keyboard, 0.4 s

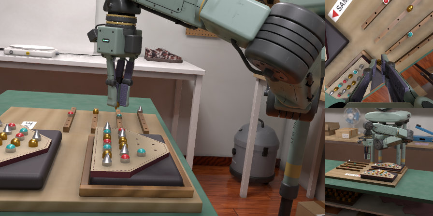R -87 151 757, -1 100 0, 56 0 83, 12. Camera 258, 2 21 98, 100 -9 0

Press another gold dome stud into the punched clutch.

> d31 s81 x12
